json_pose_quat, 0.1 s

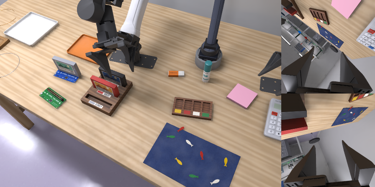R 253 -246 154, 69 40 -60, -30 92 27, 75. L 179 195 147, 57 -61 -55, 33 79 -53, 75. Camera 683 38 717, -52 -28 -81, -34 94 -10
{"right": {"position": [0.253, -0.246, 0.154], "rotation": [0.405, -0.084, 0.891, 0.188], "gripper": 0.075}, "left": {"position": [0.179, 0.195, 0.147], "rotation": [0.349, 0.058, 0.878, -0.322], "gripper": 0.075}}

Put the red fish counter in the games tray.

{"right": {"position": [0.253, -0.241, 0.154], "rotation": [0.403, -0.090, 0.891, 0.189], "gripper": 0.066}}
